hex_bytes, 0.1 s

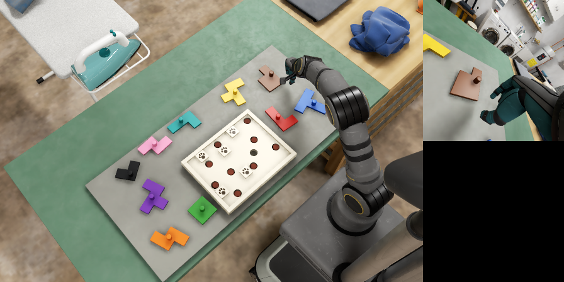R 235 1255 904, 0 100 -1, -17 1 99, 18, tips 13 18 104, 13 62 106, 5 36 62. Base. Camera 1323, -3 89 46, 100 3 0

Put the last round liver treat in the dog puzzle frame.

76C86C8388087FE818C49800800800800800800800800800800800800
